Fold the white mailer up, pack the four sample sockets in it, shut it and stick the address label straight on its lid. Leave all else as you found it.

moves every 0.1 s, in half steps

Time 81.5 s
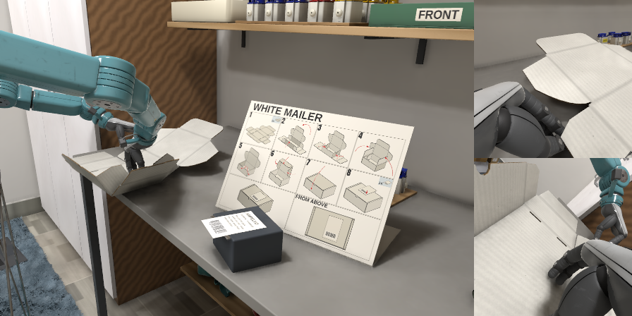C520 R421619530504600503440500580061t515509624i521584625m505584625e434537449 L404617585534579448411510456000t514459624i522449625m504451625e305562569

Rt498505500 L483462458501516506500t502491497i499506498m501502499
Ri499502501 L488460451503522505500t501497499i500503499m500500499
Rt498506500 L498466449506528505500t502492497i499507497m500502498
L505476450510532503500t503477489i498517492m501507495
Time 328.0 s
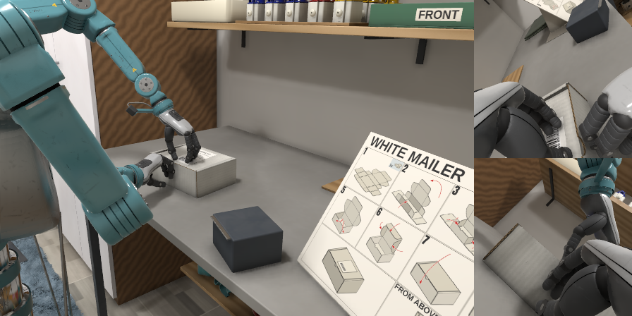C520 R447614509535572560538430561014t515532624i521562626m504559624e448583399 L458600516502600502408501539029t514474624i521431626m504430626e386502537

Rm500507502 Lm501500500
Rm500507503
Lt500501500
Rm499507503 L494504498
Rm499507502 L493472499i501499500
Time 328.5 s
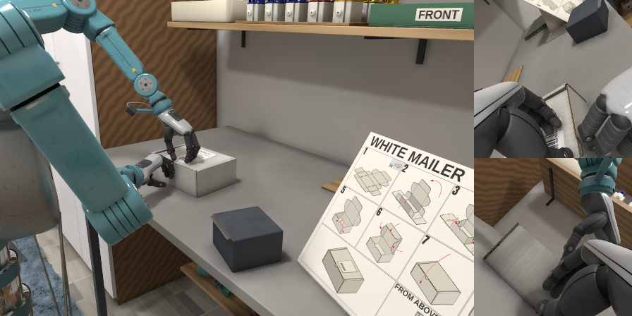C520 R447615509535572560538431561015t515532624i521562626m504561626e448583399 L457600516502600502408501539030t515475624i521431626m505430625e386502537

R511500506 L491442508
R514496514 L477436531500498500500
R522498524m500501500 L460456555498496499500i500501500
R528498531 L447478573497496497500
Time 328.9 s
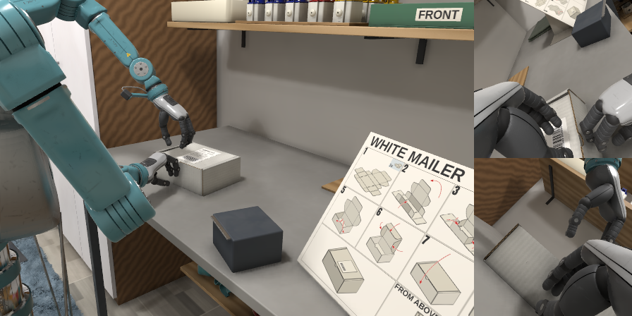C520 R450614512535572560539431561017t515532624i521562626m504566627e449582401 L452589522502600502407501538030t515476624i522430626m505430626e378494541

R530500533m500499500 L443492578498496496500
R531498531 L442498576e412528547
R530498530m500498499 L442496576500496497500
R528498531 L442496582498496496500
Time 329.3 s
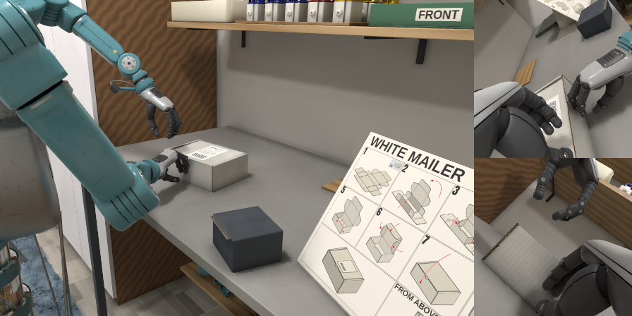C520 R456614519535572560539431561016t515532624i521562626m504563626e450579406 L441588538504600501406504535030t515476624i522431626m505430626e359498550

R522496521m501499499 L442498579497496497500e409542526
R502484488e516498487 L443498578497496497500e411552520
R484470450498498499500e524502452 L443496578500496497500e420548512
R491464420493492499500e545492421 L442496579500496497500
